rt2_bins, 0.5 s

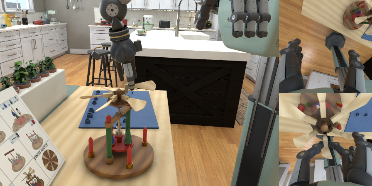R 517 9 276, -25 -5 -97, -10 -99 7, 5, tips 0 -12 144, 23 77 145, 0 11 146, -23 77 145. L 417 302 478, 0 0 -100, 0 -100 0, 126, tips 0 76 145, 23 -74 147, 0 -74 147, -23 -74 147. Base. Camera 683 680 493, -26 -90 -34, -96 27 3

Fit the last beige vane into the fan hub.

0 127 128 122 120 130 128 255 128 128 128 128 128 128 128 128 128 128 128 128 128 128 128 128 128 128 0 128 128 128 128 128 128 128 128 128 128 128 128 128 128 128
